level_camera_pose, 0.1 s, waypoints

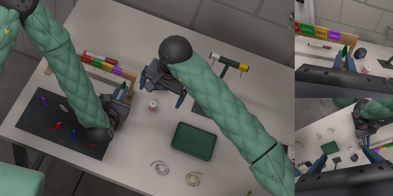R 225 1136 732, 0 100 0, -89 0 46, 110. L 132 1346 877, 33 16 93, 94 0 -33, 13. Camera 1444, 14 84 53, 99 -16 0
R556784433500600500411500546110 L533836469533516593594500467013

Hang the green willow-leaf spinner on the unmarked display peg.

L533836469533516593594500466009
